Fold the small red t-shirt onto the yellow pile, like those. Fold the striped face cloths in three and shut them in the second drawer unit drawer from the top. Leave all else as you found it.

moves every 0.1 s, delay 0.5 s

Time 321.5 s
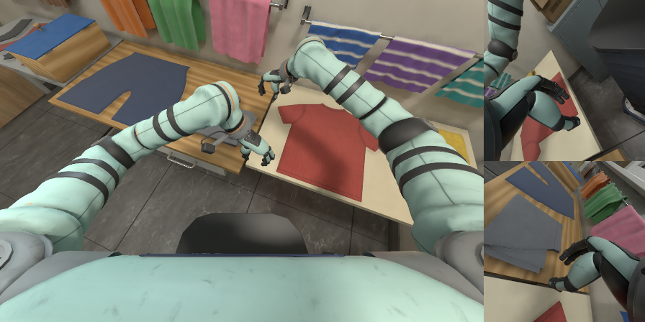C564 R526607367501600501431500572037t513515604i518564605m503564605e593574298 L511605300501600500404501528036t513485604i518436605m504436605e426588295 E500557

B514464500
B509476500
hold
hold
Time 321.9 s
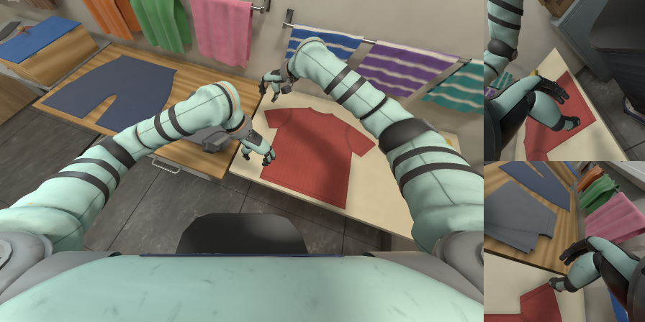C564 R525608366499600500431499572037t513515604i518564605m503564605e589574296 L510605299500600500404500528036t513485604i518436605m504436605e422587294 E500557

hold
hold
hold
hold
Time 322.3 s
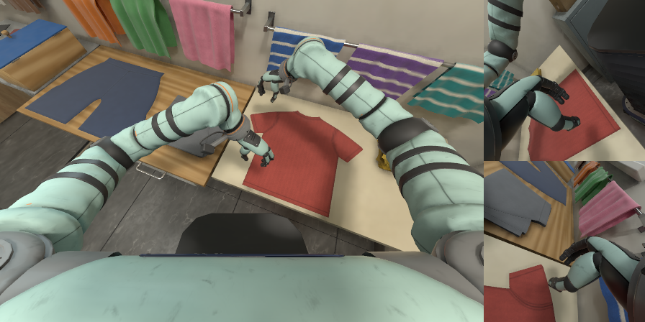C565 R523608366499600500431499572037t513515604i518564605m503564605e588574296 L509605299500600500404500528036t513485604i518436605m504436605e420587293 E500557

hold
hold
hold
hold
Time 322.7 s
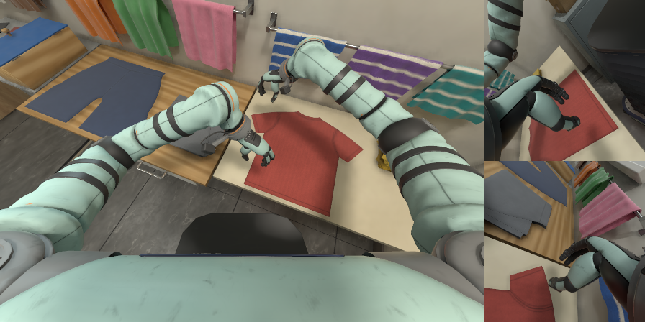C564 R525608366500600500431500572037t513515604i518564605m503564605e591574297 L511605299500600500404500528036t513485604i518436605m504436605e424588294 E500557

R500500499 L500500499
R500505499e499505502 L500505499e494493508
R500514499e502513504 L500512499e489490516
R500521500499500500500e503520506 L499520501499500500500e489496518
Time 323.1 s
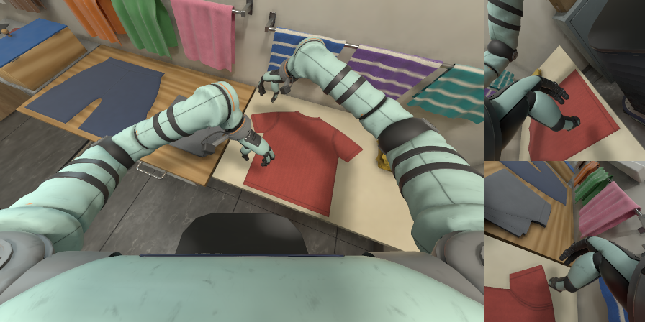C564 R525608366500600500431500572037t513515604i518564605m503564605e591574296 L511605299500600500404500528036t513485604i518436605m504436605e423588294 E500557

R499525500e503524506 L499525501e491502516
R499523500e504523506 L500523500e494506514
R500520499e505521506 L500519499e496509513
R500517498e505521506 L500517498e497510513
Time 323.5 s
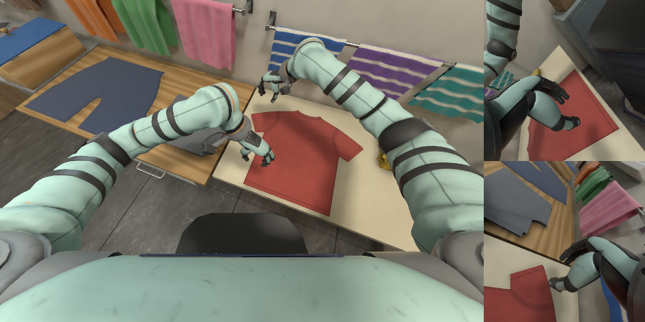C565 R525609365500600500431500572037t513515604i518564605m503564605e591574296 L511606298500600500404500528036t513485604i518436605m504436605e421583296 E500557

R500517498e505521507 L500517498e497509513
R500516499e505519508 L500517499e498508514
R499512499e506517509 L499513499e498505515
R500504498501500500500e506511508 L499506498501500500500e499499515
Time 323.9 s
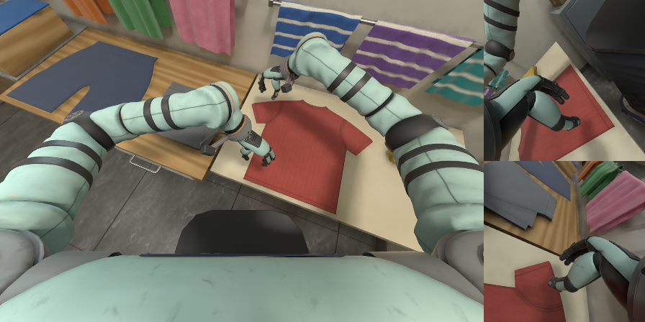C568 R525609359500600499431500572037t513515604i518564605m503564605e593573292 L511606293500600499404500528036t513485604i518436605m504436605e418574296 E500557

R500497498e503503505 Le499493508
Re499498502 L500497498
hold
hold
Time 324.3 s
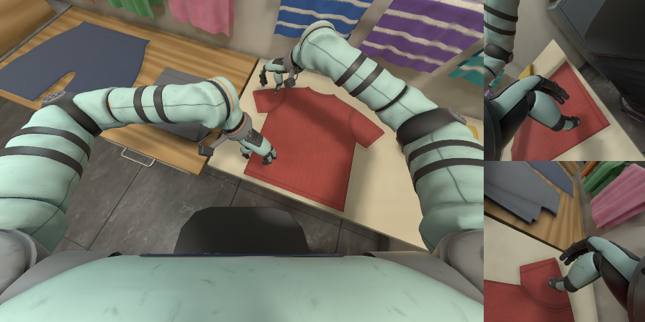C571 R525605353500600500431500572037t513515604i518564605m503564605e596570289 L511602286500600499404500528036t513485604i518436605m504436605e417566297 E500557

hold
E493495
E470479
E440458
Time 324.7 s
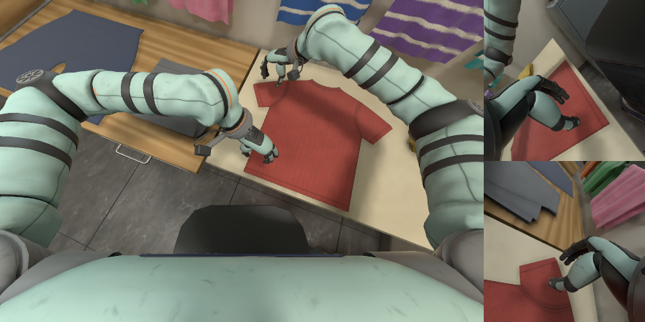C571 R525602352500600501431499572037t513515604i518564605m503564605e598568289 L511599285500600500404500528036t513485604i518436605m504436605e417561298 E500557

E417441
E412438
E430450
hold
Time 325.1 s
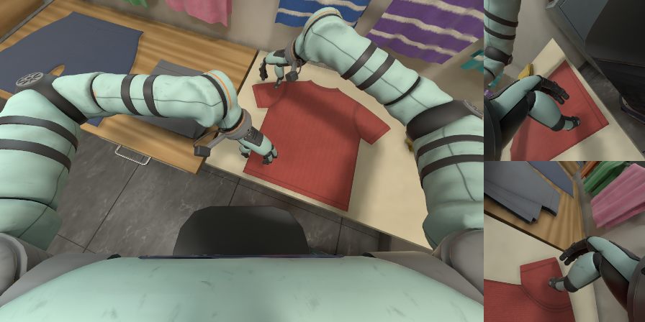C570 R520602352500600500428500570037t513515604i518564605m503564605e595568292 L509600285500600500403500524036t513485604i518436605m504436605e414561294 E498556

hold
hold
hold
hold
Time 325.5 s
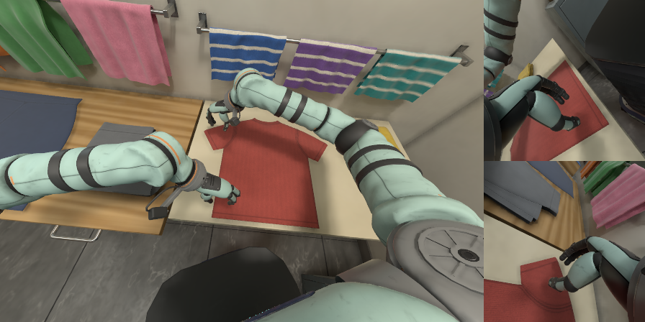C554 R479607347500600500409500542037t513515604i518564605m503564605e570573316 L490604280500600500400500491036t513485604i518436605m504436605e398566258 E478542

hold
hold
R496501502500497500500 L500503499500501500500
R491504506500494500500 L500507499
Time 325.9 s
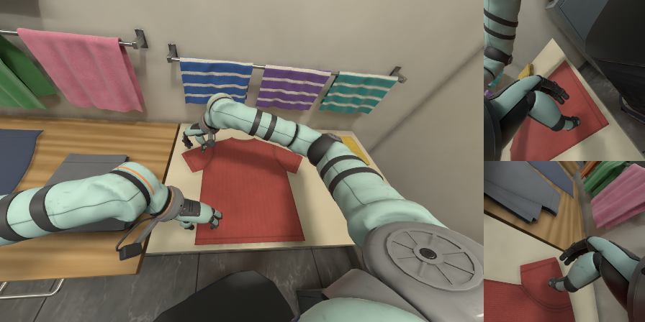C551 R472608345500600500407500536037t513515604i518564605m503564605e565574319 L487605279500600500401500485036t513485604i518436605m504436605e397567251 E474539

R487509509500491500500 L499513499500502500500
R484513511500488500500 L498517499500503500500
R485515512500486500500 L498520500501504500500
R487517510501486500500 L498522500501504500500
R490520507501488500500 L499523499500503500500
R492521504501491501500 L499523499500502500500
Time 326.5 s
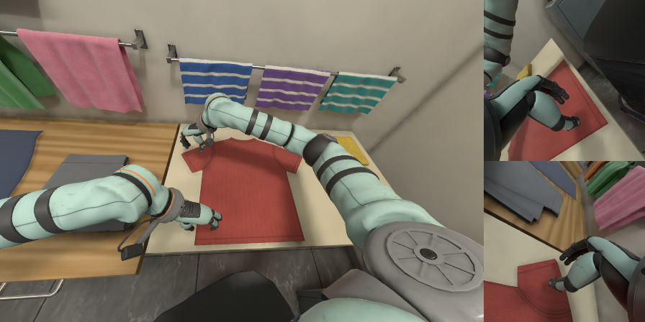C551 R468611348500600500404500528037t513515604i518564605m503564605e560575319 L487609279500600500401500487036t513485604i518436605m504436605e397570250 E474539

R495518502500495501500 L500519499
R498513501500497500500 L500513499500501500500
R500506499 L500506500
R501501498501500500500
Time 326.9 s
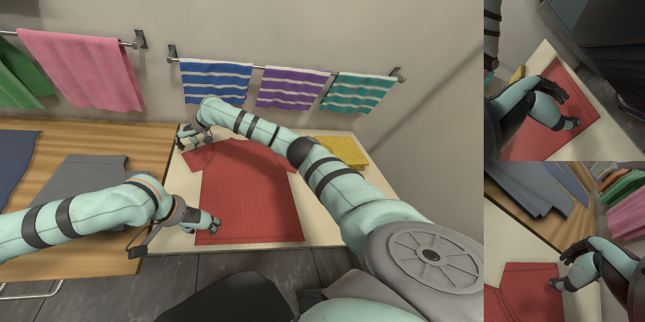C551 R463619353500600500400500508037t513515604i518564605m503564605e550578318 L486619279500600500400500492036t513485604i518436605m504436605e398576247 E474539

R501499499
hold
hold
hold
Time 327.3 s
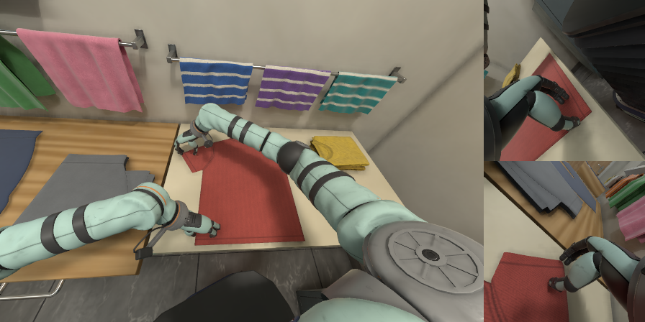C551 R461626354500600499400500502037t513515604i518564605m503564605e546580316 L486626279500600500400500494036t513485604i518436605m504436605e399580246 E474539

hold
L501499499
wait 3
R500499499
R500500499
R501501499 L500500499
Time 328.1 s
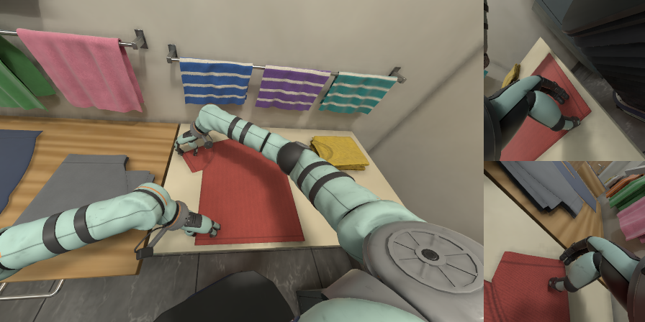C551 R461626354500600500400500502037t513515604i518564605m503564605e546581316 L486626279500600500400500494036t513485604i518436605m504436605e399581246 E474539

R501502498 L500501499
R500502498 L501501499
R500502499 L501501499
R501501499 L500501499
R501501499
L500500500
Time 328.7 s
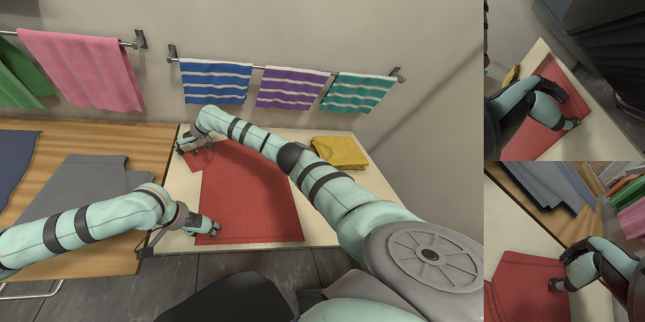C551 R461627354500600500400500502037t513515604i518564605m503564605e546581316 L486626279500600500400500494036t513485604i518436605m504436605e399581246 E474539

L500501500
hold
hold
hold
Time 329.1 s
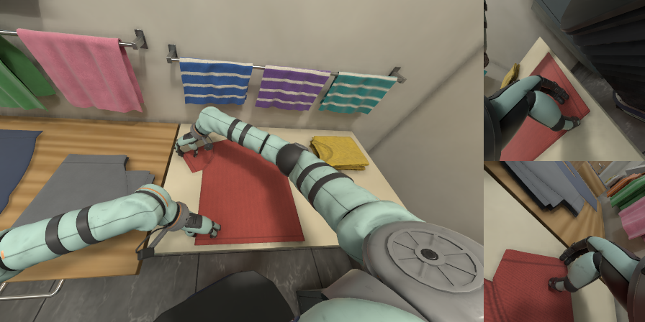C551 R461628354500600500400500502037t513515604i518564605m503564605e545582316 L486627279500600500400500494036t513485604i518436605m504436605e399581246 E474539

hold
L500500499
hold
L500500500
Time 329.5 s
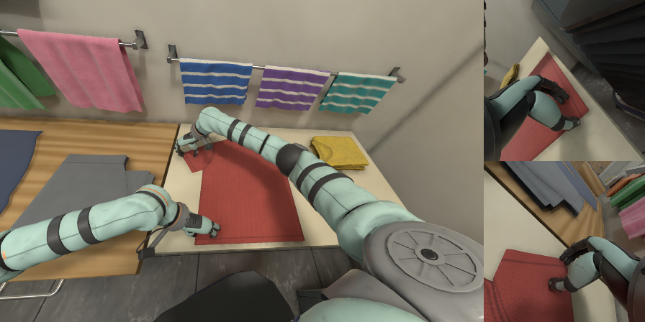C551 R461628354500600500400500502037t513515604i518564605m503564605e545582316 L486628279500600500400500494036t513485604i518436605m504436605e399582246 E474539

Rt500499500
hold
L500501499
Rm500501501
L500500500
Lm500499501
Rm500501500
Ri500501501
hold
R501501499t500505500i500495500m500495500 L501501499t500495500i500505500m500505500
R502501499i500493499 L502501499
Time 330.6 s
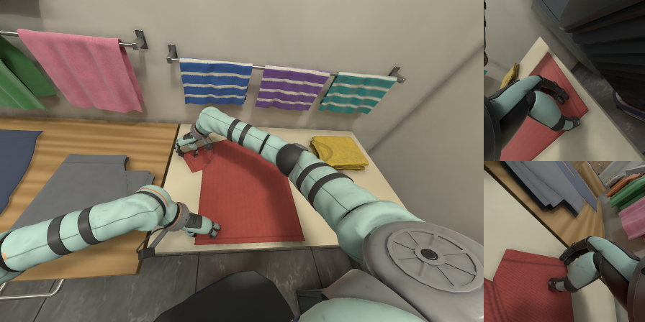C551 R461628354499600500400499502037t513515604i518564606m503564605e545582316 L486628280501600500400501494036t513485604i518436605m504436605e399582246 E474539

R503501499m500495500 L503500500t500495500m500505500
R504501500t500504500i500494500m500495500 L502501500t500496500i500505500m500505500
R504501500t500504500i500496500m500495500 L502501500t500496500i500505500m500505500
R504501499t500504500i500496500m500495500 L503501500t500496500i500505500m500505500
R504501499t500504500i500494500m500495500 L503501500t500496500i500505500m500505500
R504501500t500504500m500495500 L502501499t500496500i500505500m500505500
R504501500t500504500i500494500m500495500 L502501499t500496500i500505500m500505500
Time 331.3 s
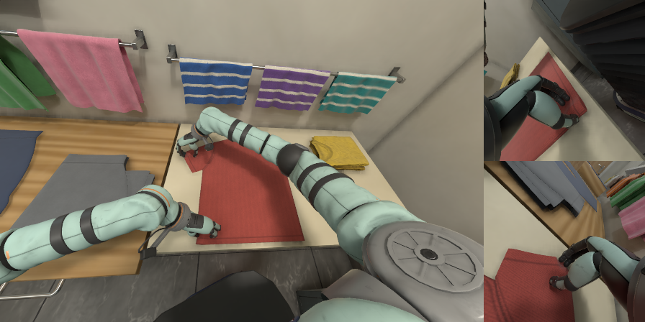C551 R462628354500600500400500502027t513519604i518558605m503559605e546582316 L487628280501600500400501494026t513480604i518441605m504441605e400582246 E474539

R504502500t500504500i500494500m500495500 L502501500t500495500i500505500m500505500
R504502499t500504500i500493500m500495500 L502501500t500495500i500506500m500505500
R504502499t499504500m500495500 L502501499t500495500i500506500m500505500
Rt499504500i500498499m500494500 L502501499t500495500i500507500m500505500
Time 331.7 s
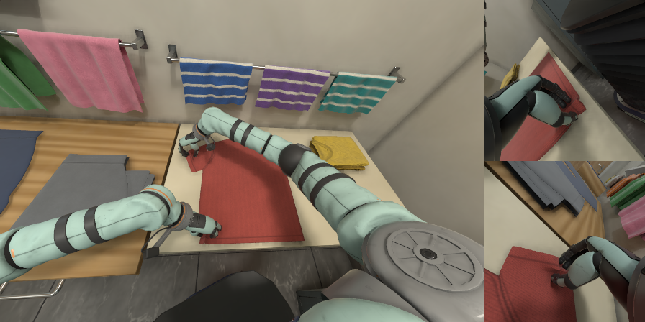C551 R463628354499600500400499502018t513523604i518554606m504553605e547582316 L488628280501600500400501493017t513476605i518445605m504446605e401583247 E474539

R503502500t500505500m500494500 Lt500495500i500507500m500505500
Rt500505500m500494499 Lt500494500i500508499m500506500
Rt500505500m500494500 Lt500493499i500509497m500506499
Rt499506500 Lt500493499i499506498m500502499
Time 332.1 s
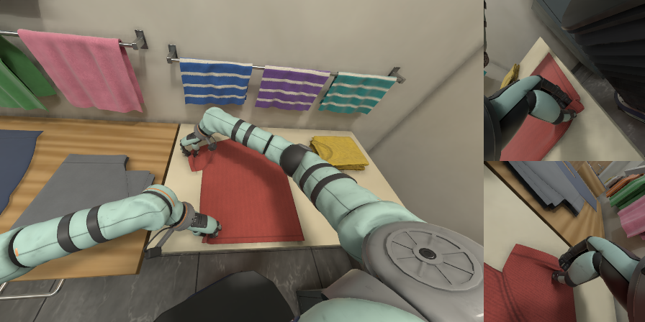C551 R464628354499600500400499502008t513528604i518549607m504547606e548582316 L490628280501600500400501493006t513470605i518451606m504452606e401583248 E474539

Rt499507499m500499499 L499501499t501484494i498512496m500505497
Ri500499500m500497499 Lt503472487i497519491m500509495
Rt501516494i499491497m501493497 Lt505465480i496525487m501512493
Rt503527487i499484493m501489494
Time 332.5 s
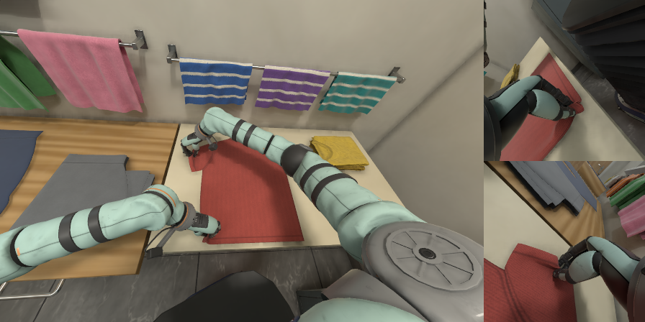C551 R464628354499600500400499502001t513531605i518548605m503541606e549582316 L490628280501600500400501493000t513469606i519456606m504456606e402583248 E474539

Rt504534481i499480490m502486492
Rm501486492 Li496524487
Lm502509495
hold
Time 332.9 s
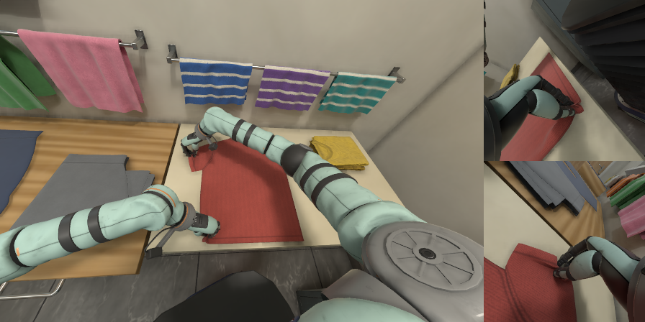C551 R464628354500600500400500502000t513533605i518547605m503541606e549582316 L490628280500600500400500493000t513467605i518457606m502459605e402583248 E474539

hold
Lm500510494
hold
hold
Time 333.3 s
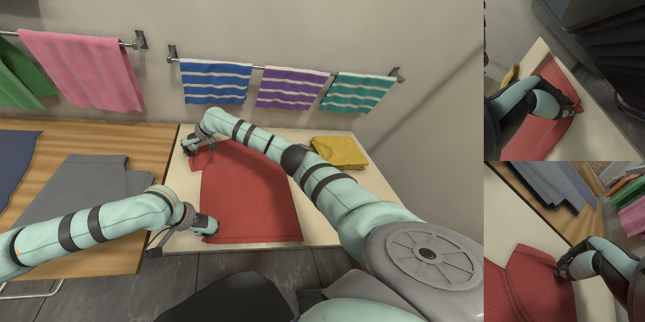C551 R464628354500600500400500502000t513534605i517545605m503540606e549582316 L490628280500600500400500493000t513467605i519457606m503459604e402583248 E474539

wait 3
R503497500 L501498500500500502500
R505492500500500501500 L502495500500500503500
R506486500499500502500 L504493499500500505500
R508481499499500502500 L505490499500500507500
R511479499500500503500 L506490499500500507500
R512480499500500503500 L506491499499500508500
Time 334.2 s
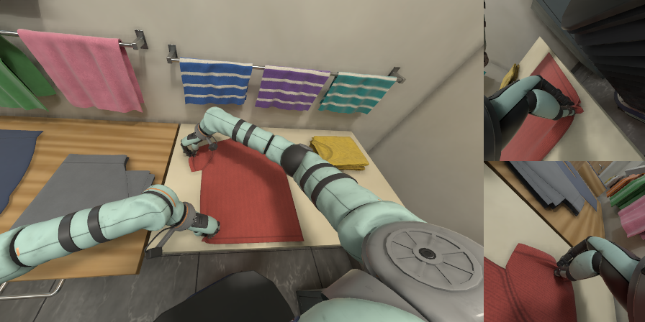C551 R465628354500600500400500502000t513534605i517545605m503540606e549582317 L490628280500600500400500493000t513467605i519457606m504459605e402582249 E474539

R512482500499500503500 L506492499499500509500
R513483501499500503500 L506493499500500508500
R515484500500500503500 L506494499500500508500
R515484499500500503500 L507493499499500508500
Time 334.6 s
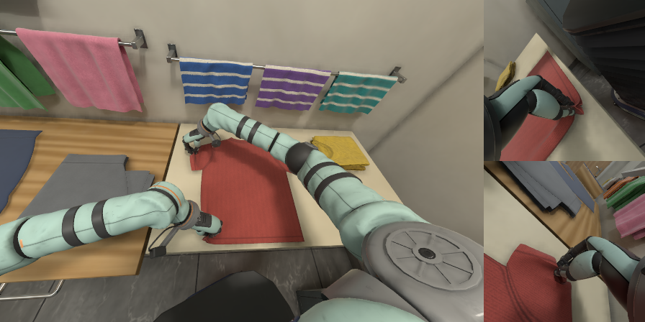C551 R468622354497600500400497502000t513534605i517545605m503540606e555580317 L491625280491600500401491493000t513467605i519457606m504459605e405577254 E474539

R516485499499500503500 L507494499499500508500
R517486500499500503500 L507495500500500509500
R517487501500499503500 L507495500500500509500
R518488500500499503500 L507495499500500508500
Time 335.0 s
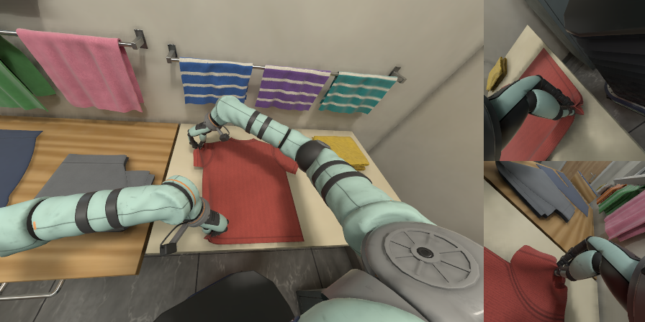C551 R472615355493600499400493502000t513534605i517545605m503540606e560579318 L493623280480598499402480493000t513467605i519457606m504459605e409572259 E474539

R519489500500500503500 L507496499500500508500
R519489500500500503500 L507497499499500508500
R519491500499500503500 L507497499499500508500
R518492500499500503500 L507497499500500508500
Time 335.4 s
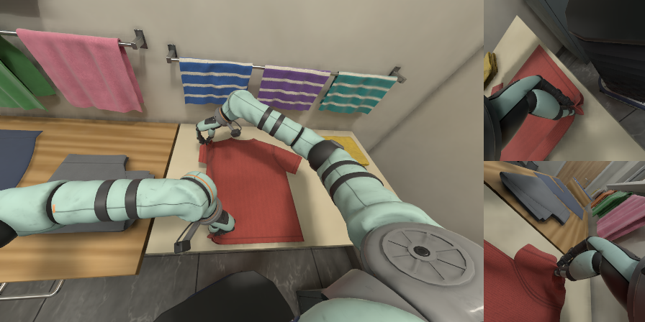C551 R480609355487599499401487502000t513534605i517545605m503540606e570577317 L496620280466594498406466494000t513467605i519457606m504459605e419563267 E474539

R515494500 L506497499500500506500
R511495500500500501500 L504498499500500504500
R505496499 L502499499
hold
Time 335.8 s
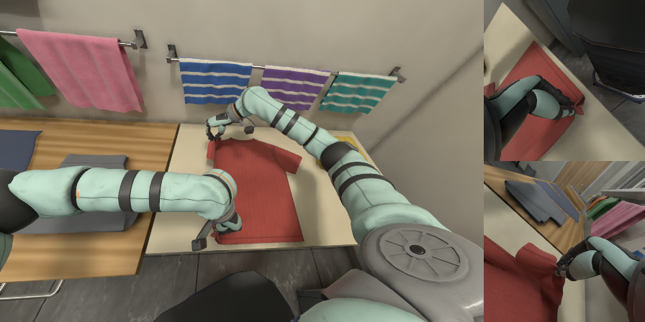C551 R488604356482598499402482502000t513534605i517545605m503540606e578576315 L499619280454589497411454494000t513467605i519457606m504459605e428557271 E474539

L499498499
hold
hold
hold
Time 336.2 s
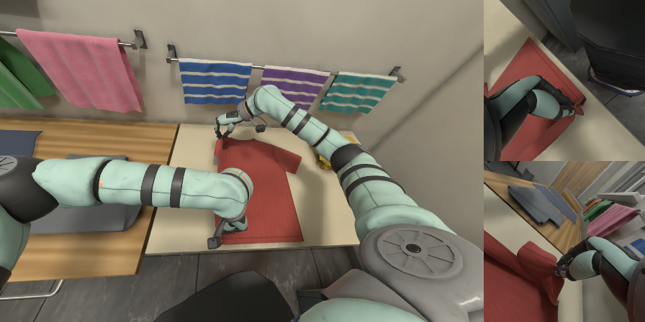C551 R494602356480598499402480502000t513534605i517545605m503540606e582576314 L501618280447585497415447494000t513467605i519457606m504459605e433555273 E474539

hold
L500499498
hold
hold
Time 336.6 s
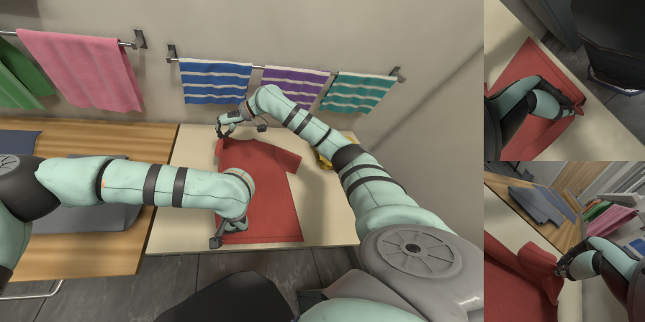C551 R494602356480598498402480502000t513534605i517545605m503540606e582576314 L501618280447585497415447494000t513467605i519457606m504459605e433555273 E474539

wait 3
Le499507499
Le498516497
Le498521496
R503499499500500501500 L500499499500500501500
R507501499 L502499499499500502500
R513502499500499502500 L504499499499500503500
R518503500500499504500 L506499499499500503500
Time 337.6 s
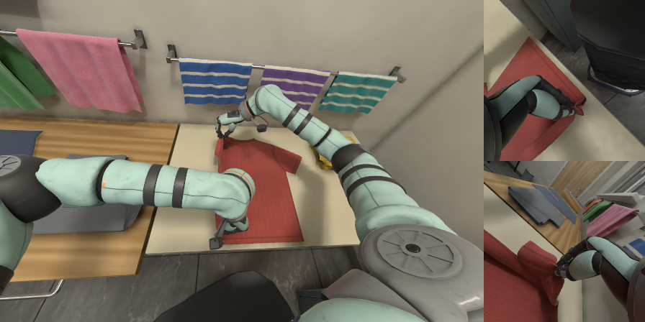C551 R494602356480598498402480502000t513534605i517545605m503540606e582576314 L501618280447585497415447494000t513467605i519457606m504459605e433558273 E474539

R521505500500499504500 L507500500499500503500
R521507500500499504500 L508500499499500503500
R520508500500499504500 L507500499499500504500
R520508500500499504500 L507500499498501504500
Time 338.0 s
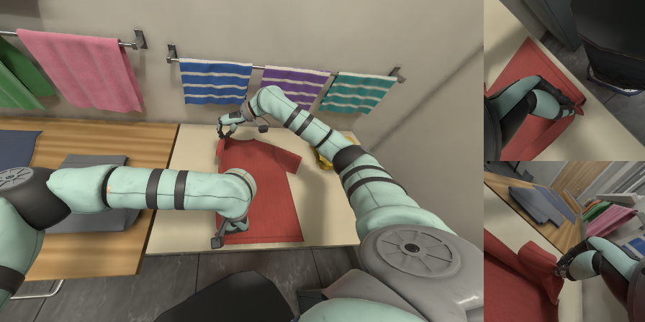C551 R497603356479598498402479502000t513534605i517545605m503540606e585577312 L502619280446584496416445495000t513467605i519457606m504459605e435560273 E474539

R520509500500499504500 L507501500498501504500
R519510500500499504500 L507501500499500504500
R518511500500499504500 L507501499499500504500
R518512500500499504500 L507502499498500504500
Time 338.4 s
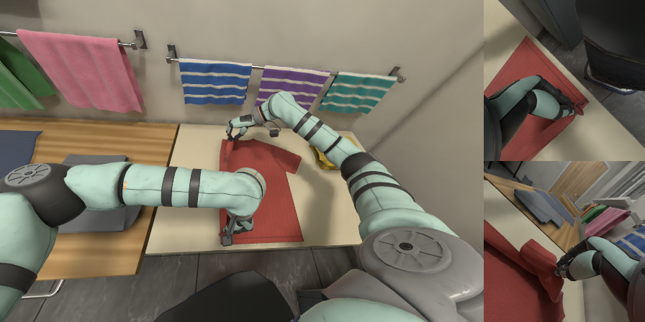C551 R506606357472596498404472500000t513534605i517545605m503540606e591580308 L505619280441581494419441496000t513467605i519457606m504459605e441559274 E474539

R517513500500500503500 L507503499498500503500
R516514500500500503500 L507503499499500503500
R515515499500499504500 L507504500499500504500
R514515499500499504500 L506504500499501504500
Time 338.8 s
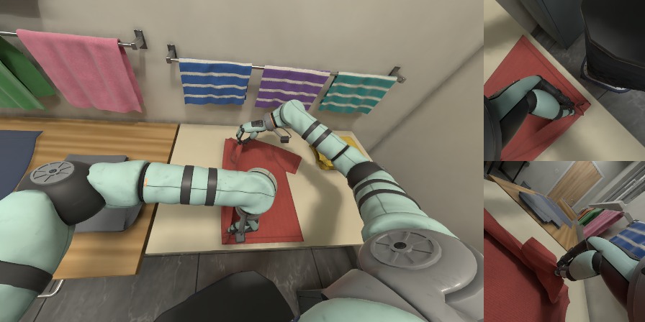C551 R514611357466594497406466499000t513534605i517545605m503540606e595584303 L508620281436577492423436498000t513467605i519457606m504459605e448558274 E474539

R512513499500500503500 L505503499499501503500
R508509500500500502500 L504503499499500502500e509507498
R504506499500500501500 L502501499500500501500e505508498
hold
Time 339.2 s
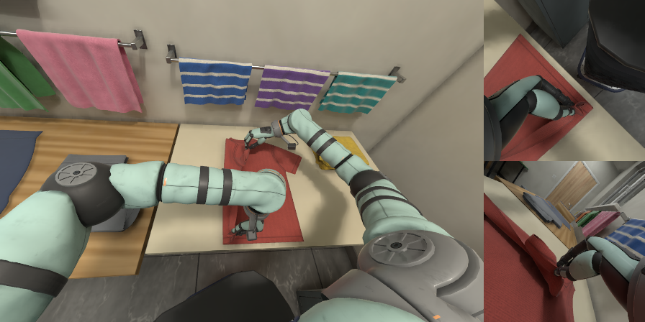C551 R522618358460592497408460498000t513534605i517546605m503540606e597588299 L511622281432572490427431500000t513467605i519457606m504459605e455558274 E474539

R500498499
hold
hold
hold
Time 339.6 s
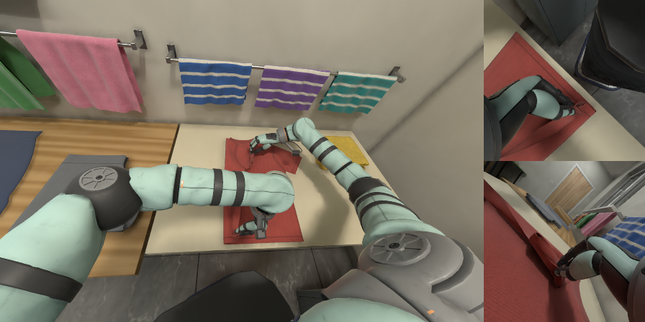C551 R526623358456590497410456498000t513534605i517546605m503540606e596591297 L513624281429569489430428502000t513467605i519457606m504459605e458560273 E474539

hold
R498498499 L499499499500500499500
R497499498501500499500 L499499498500500498500
R495500498 L498499498501499497500
R494500498500500499500 L497500499501499496500e492498501
R493500499500500498500 L497500499501499496500
R494500499 L497499499501500496500e492497502
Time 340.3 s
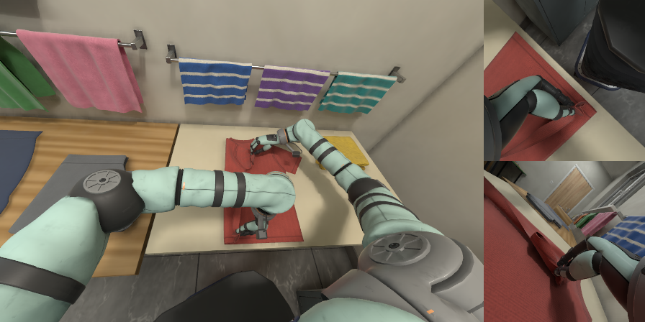C551 R526624358456590497410456498000t513534605i517546605m503540606e596591297 L513624281429569490430428502000t513467605i519457606m504459605e458561273 E474539

R495500498501500499500 L497499498501500496500e492498501
R496499498501500499500
L499499499
R499499499
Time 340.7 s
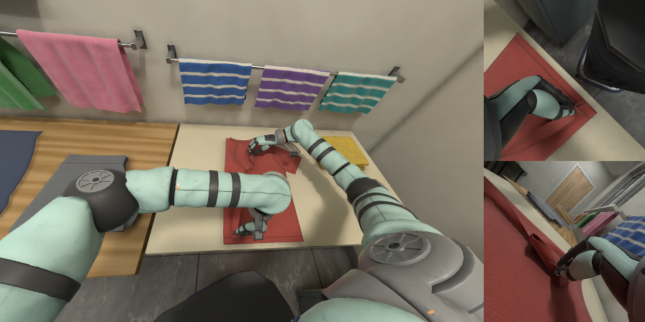C551 R524625358458591497409458498000t513534605i517546605m503540606e595591298 L512624281432573490427432501000t513467605i519457606m504459605e455560274 E474539

hold
hold
hold
Rt504532482m502488492 Lt504466481i496523487
